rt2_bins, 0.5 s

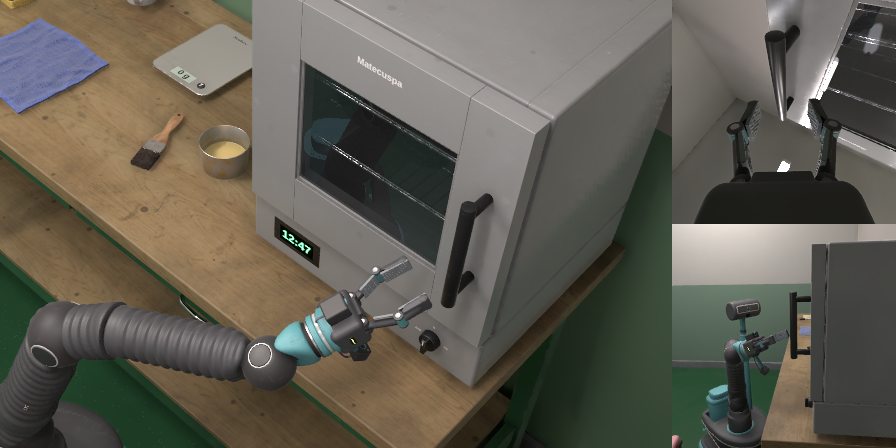R 708 -218 1130, 88 18 44, -20 98 -1, 61. Camera 405 -1101 2202, 14 68 -72, 99 -14 6

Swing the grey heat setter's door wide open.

0 130 127 130 129 127 127 93
